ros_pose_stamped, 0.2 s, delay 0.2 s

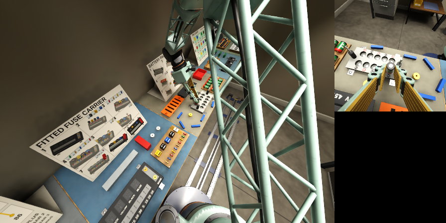R 614 403 937, 7 -57 -82, -99 -11 0, 24. Base. Camera 41 252 1513, 50 34 -80, 57 -82 0
pose: {position: {x: 0.6145, y: 0.4028, z: 0.9369}, orientation: {x: 0.710, y: -0.637, z: 0.226, w: 0.200}}
gripper: {position: 0.0245}
base: {forward: 0.0000, left: 0.0000, turn_left: 0.000}

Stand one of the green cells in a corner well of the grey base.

pose: {position: {x: 0.6142, y: 0.4028, z: 0.9314}, orientation: {x: 0.708, y: -0.638, z: 0.224, w: 0.202}}
gripper: {position: 0.0149}
base: {forward: -0.0002, left: 0.0001, turn_left: 0.000}
